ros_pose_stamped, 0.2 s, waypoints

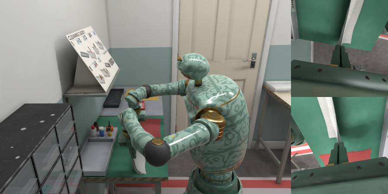R 465 -38 101, -8 -2 -100, 100 0 -8, 2. L 470 189 101, -8 -1 -100, -100 0 8, 2. Base. Camera 361 1092 788, 4 -92 -39, -100 -4 -3
right_pose: {position: {x: 0.4645, y: -0.0375, z: 0.1011}, orientation: {x: -0.705, y: -0.708, z: 0.035, w: 0.024}}
right_gripper: {position: 0.0021}
left_pose: {position: {x: 0.4698, y: 0.1893, z: 0.1006}, orientation: {x: 0.707, y: -0.706, z: -0.024, w: 0.029}}
left_gripper: {position: 0.0020}
base: {forward: 0.0000, left: 0.0000, turn_left: 0.000}

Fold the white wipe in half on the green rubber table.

right_pose: {position: {x: 0.4938, y: -0.0374, z: 0.0695}, orientation: {x: -0.705, y: -0.708, z: 0.030, w: 0.020}}
right_gripper: {position: 0.0000}
left_pose: {position: {x: 0.4991, y: 0.1894, z: 0.0690}, orientation: {x: 0.708, y: -0.706, z: -0.020, w: 0.026}}
left_gripper: {position: 0.0000}
base: {forward: -0.0002, left: 0.0001, turn_left: 0.000}
